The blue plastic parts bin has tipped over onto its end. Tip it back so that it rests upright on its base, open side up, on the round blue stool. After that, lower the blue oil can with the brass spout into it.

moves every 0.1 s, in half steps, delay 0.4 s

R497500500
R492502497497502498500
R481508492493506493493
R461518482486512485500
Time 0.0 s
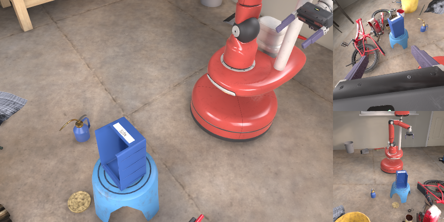C546 R601633463425553459457508590110e587576546

R438528473476520478494
R420536464468526473500
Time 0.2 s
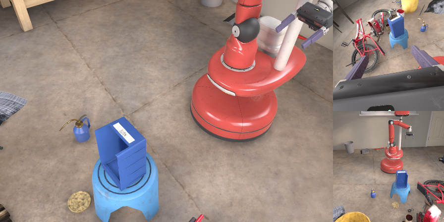C546 R601634463425553459457508590110e587576546

R409542458464530467493
R408544457464532465500
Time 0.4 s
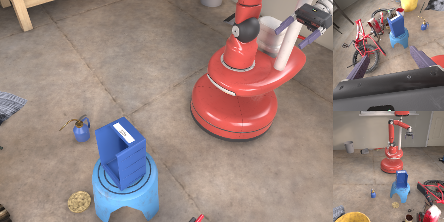C546 R599635462426554460460513591103e586576546

R408544457464534465494
R406544456464534467500
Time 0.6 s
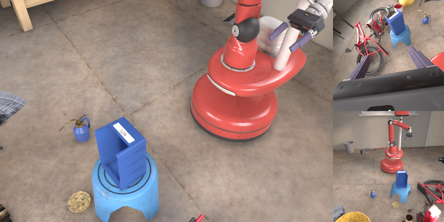C546 R591638458427556460469525592097e586576548

R405544455465536466494
R406544456465536466500
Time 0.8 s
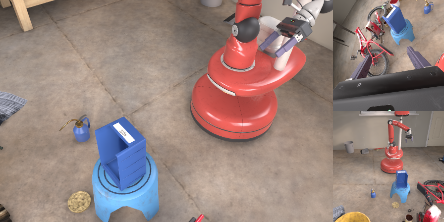C546 R582643454430560461484540590090e585576549

R406544456465538466493
R406544456467538467500
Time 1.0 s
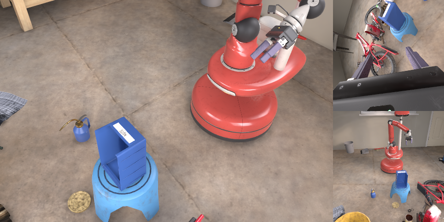C546 R572648449433563462501553585084e586576548

R406544456469540468494
R406542456469540468500
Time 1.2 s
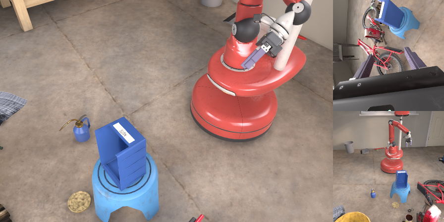C546 R562652444435567462519562576078e586575545

R406542456470542467496
R406544456471542468500
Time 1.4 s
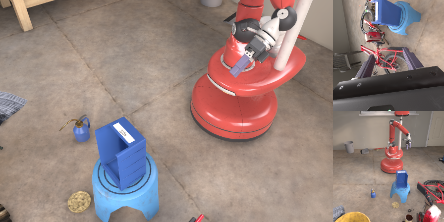C546 R552657440438570463537567564071e586575540

R406544456473542469500
R406542456473544469500
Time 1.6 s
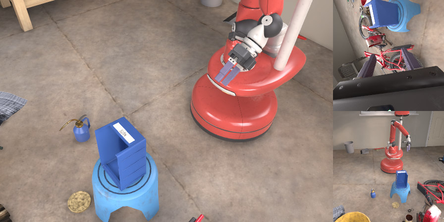C546 R542662435441572464553568550065e586575533

R406542456473546469500
R406542456475546470500
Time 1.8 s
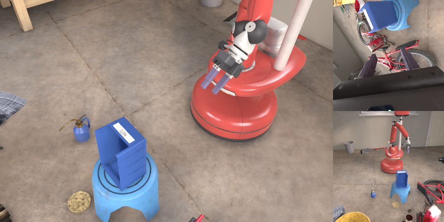C546 R532667431445576465568565533061e584576525

R406542456476546471500
R409542456476546471500
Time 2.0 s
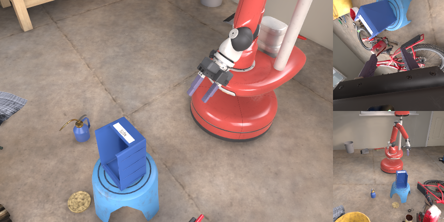C546 R522672426448578466579559516061e582578516

R409542456478546472500
R408542457479548471500
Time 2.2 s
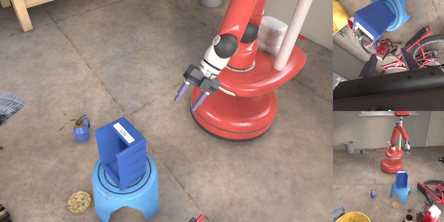C546 R512677421452581467586550496061e577581507

R408542457479548471500
R413538461481546475500
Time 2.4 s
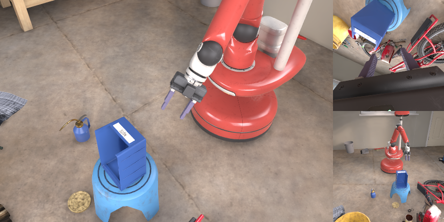C546 R502681416455583468589539477061e570585500

R422536462484544477500
R439528469488534482500
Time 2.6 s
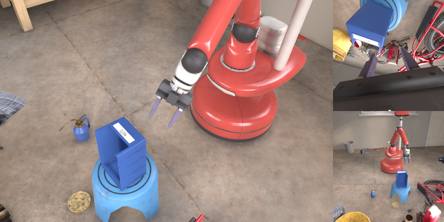C546 R492686412458585469587528459061e563590493

R457518482492522487500
R480506491495512494500
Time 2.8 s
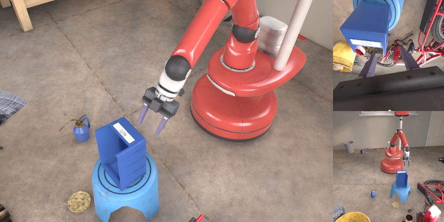C546 R482691407462588470580515442061e554597488

R492500497
hold
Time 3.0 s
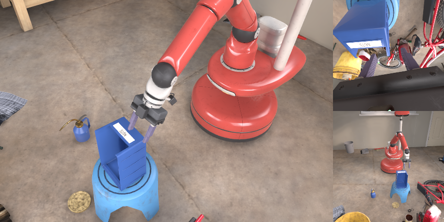C546 R474695403465589472571505430061e547604483

hold
hold
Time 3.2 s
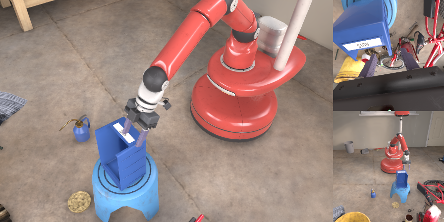C546 R470696401467590472566501425061e543609480

hold
hold
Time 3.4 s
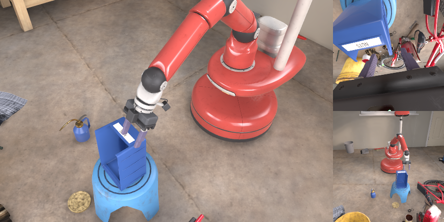C546 R470697401467590472565500424061e542610480

R500496503
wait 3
R495506497500500500497
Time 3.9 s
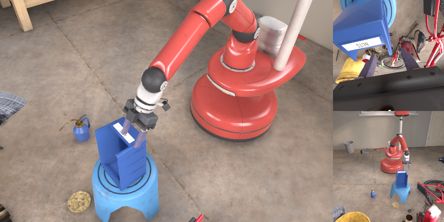C546 R470697401467590472565500424061e542610480

R487518491500502500496
R477538481
R470554474498502499493
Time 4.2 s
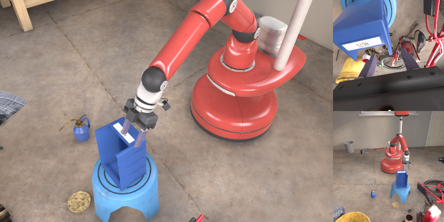C546 R470696401467590472565500424061e542610480

R466562471
R468562475499500502490
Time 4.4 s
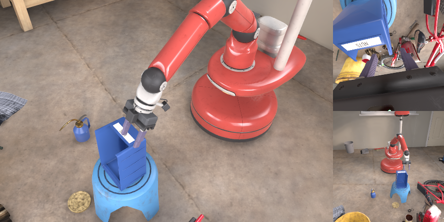C546 R469697400466590472565501424057e542611479

R477554481
R483544486499500502496
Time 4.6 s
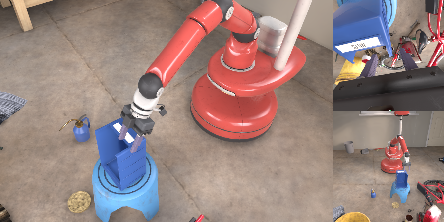C546 R467702398466590472565500424051e540615477

R487530491
R492518494
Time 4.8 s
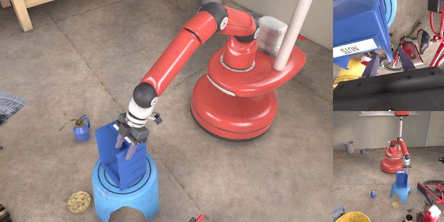C546 R463709395467590472564500423043e536622474

hold
R500500500
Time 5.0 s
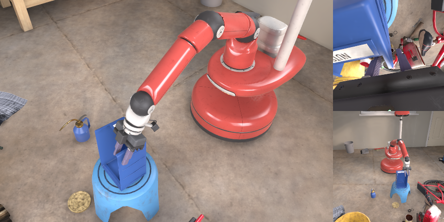C546 R461715393466590472564500423036e534628472

R500498503500500500464
hold
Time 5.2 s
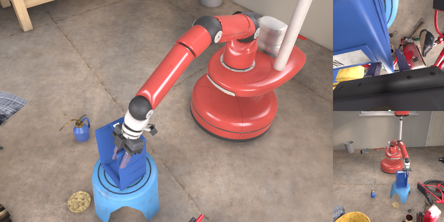C546 R459718392466590472564500423036e533632470

hold
hold
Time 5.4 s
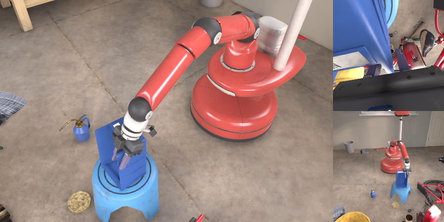C546 R459719392466590472564500423036e532633470

hold
hold
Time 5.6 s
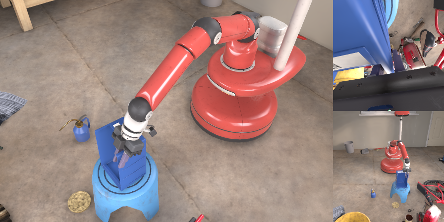C546 R459719392466590472564500423015e532633470

R500490500498500503500
R498480499494500508500
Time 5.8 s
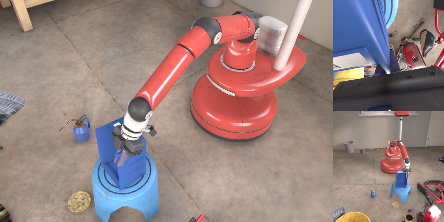C546 R459719392466590472564500423009e532633470

R498468496486500517500
R501462498482500522500
R508462503479500527500
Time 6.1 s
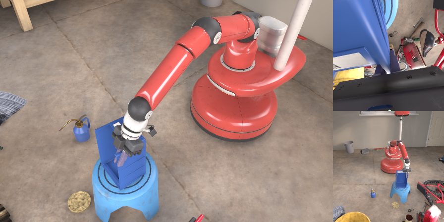C546 R459719392466590472564500423009e532633470

R513466506479500529500
R516474509478502528500
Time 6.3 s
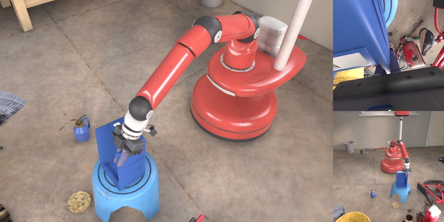C546 R459718392464588469564500423009e533631471

R518482513478502528500
R521488515477500530500
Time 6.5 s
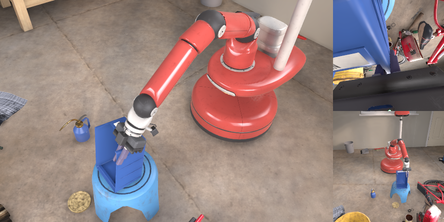C546 R459714391457582463564499424009e536626471

R523492516475500532500e569516458
R525498517475502532500
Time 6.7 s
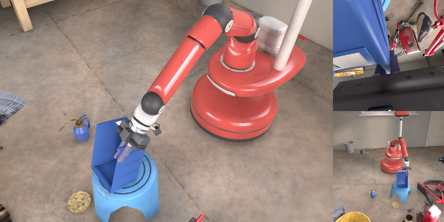C546 R460711391448573456565499424009e542621471

R527504521477502530500
R529510521477500530500
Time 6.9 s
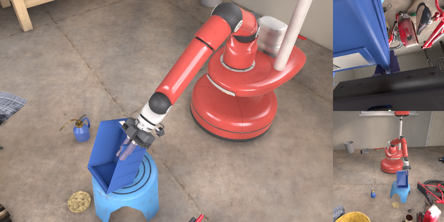C546 R462710392441563450564499423009e549619468

R528514522475500532500
R530522523474502530500
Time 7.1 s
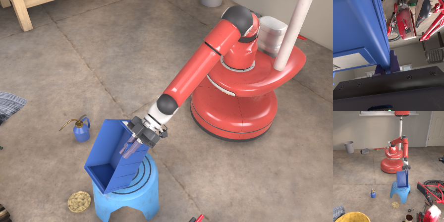C546 R464709394435551444565499424009e556620464

R530526523474502530500
R530532523475500532500
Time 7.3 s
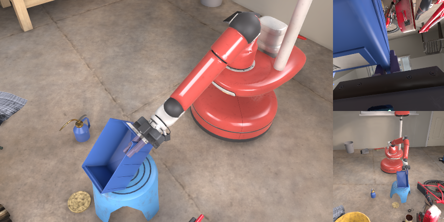C546 R467710396429538440565499424009e562624459

R530536523475500532500
R530540523474500530500
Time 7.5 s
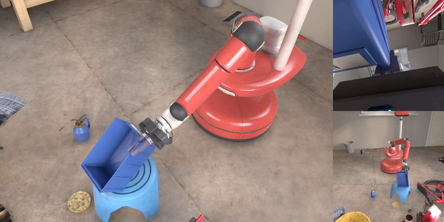C546 R470711398426524437565500424009e565630455

R530546523474500530500
R526550523475500529500
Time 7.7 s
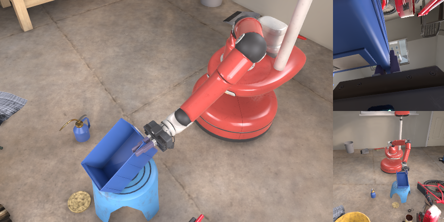C546 R473714401424509436564499423009e568638451

R522550521477500526500
R517544517482500519500
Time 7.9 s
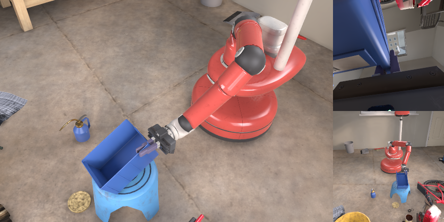C546 R477718403423494436564500423009e569648448

R512536514488500511500
R504524508495500504500
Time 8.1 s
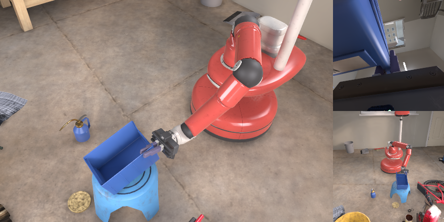C546 R480723405425479437564500423009e569660446

R500514503
R500504500500500497500
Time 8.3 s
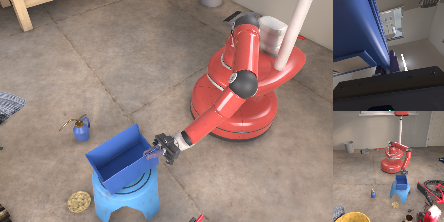C546 R482729408428466439564501423009e567672446

R500502500500500497532
hold
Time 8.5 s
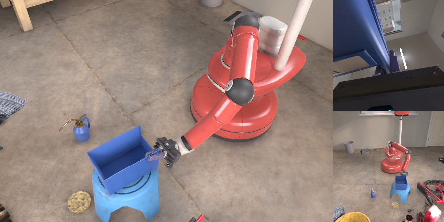C546 R484733409430459441564500423009e566680447

hold
hold
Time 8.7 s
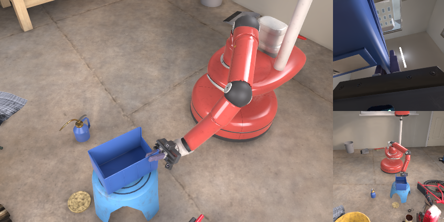C546 R484734409431458441564501423009e566682447

R502498501498500499500
hold
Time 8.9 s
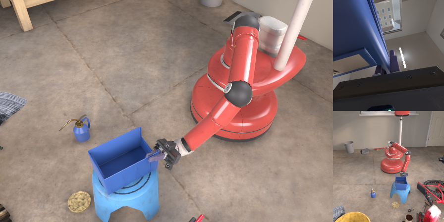C546 R484735409431458441564501423012e566682447

hold
hold
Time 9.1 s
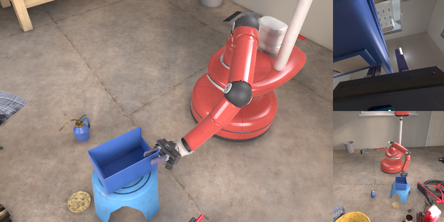C546 R484735409431459441564501423041e566682447

R504484505
R509468509500500500507
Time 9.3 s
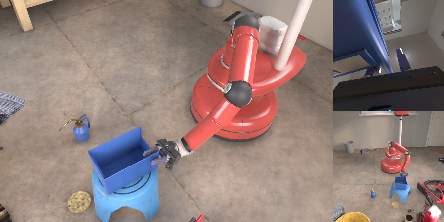C546 R484735409430459441564500423041e566682447

R516446516
R516432526500500500510e526440491
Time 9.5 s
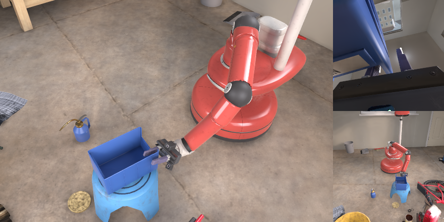C546 R484735409430459441564500423041e566682447

R501428540502500497500
R480438552505500493504
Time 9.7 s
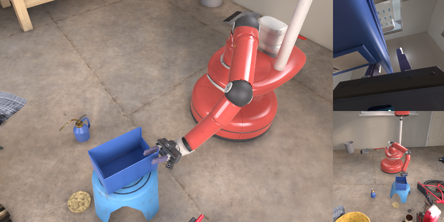C546 R485733410430459441564500423041e566681447

R451456566507500493500
R431474574510498490500
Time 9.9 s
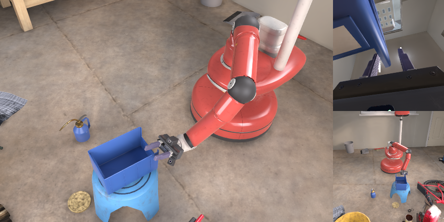C546 R486727412430459441564500423051e568676446

R421486581514498488500
R421492581515498486506
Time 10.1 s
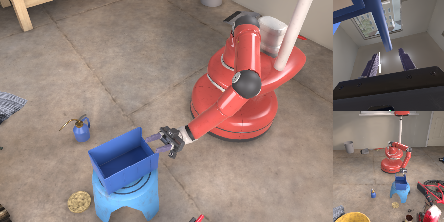C546 R486720416430461441565500424055e570669445

R419502580516498484500e447500516
R418508582517498483503
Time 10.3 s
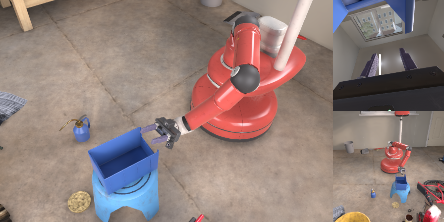C546 R480716424429465439565501424055e568663446

R421516581518496481500
R421522581519496479500
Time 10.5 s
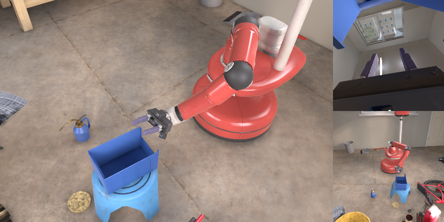C546 R472715432428472437566501424061e562661447

R422530580522498479500
R425534579522498479505e434522534
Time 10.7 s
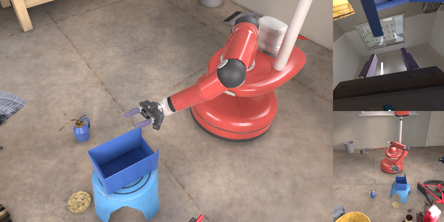C546 R463716440427480435566502425064e556660449

R426540578523496477500e439530535
R426546578524496476500
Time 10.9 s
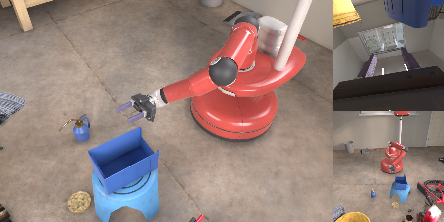C546 R455718449427490433568502426064e549661452

R429552577524496476500
R432552577524496476500e438532550
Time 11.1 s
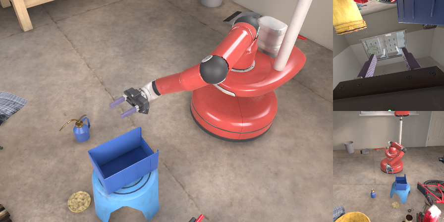C546 R447721458427501432568503427069e541662456

R433560575527498475500
R434564573527498475500
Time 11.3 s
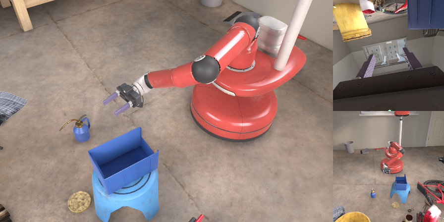C546 R439726466429513431570503429069e535665459

R437566573527496475500e442540565
R439570572527496472500e447546568
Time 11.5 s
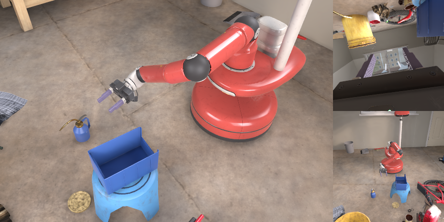C546 R431732474432526431571503430069e527668465

R442572569527496472500e451546573
R442574569528496474500e451546583
